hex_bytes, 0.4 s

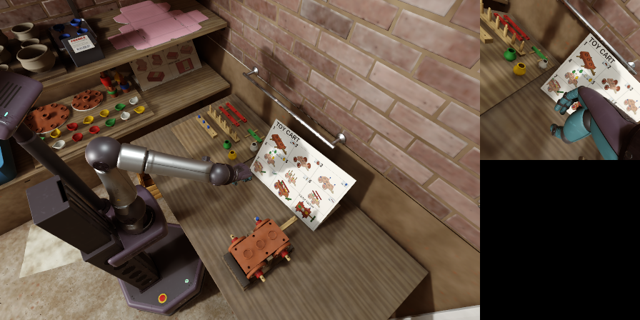R -9 925 565, 2 100 3, 67 -4 74, 26, tips 15 26 125, 24 67 125, 7 67 125, -10 40 66, -22 40 59. Base. Camera 1865, 0 81 59, 100 1 0

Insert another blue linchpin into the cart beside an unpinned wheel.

C3E9E08A88067F6881B9F800800800800800800800800800800800800800800800800800800
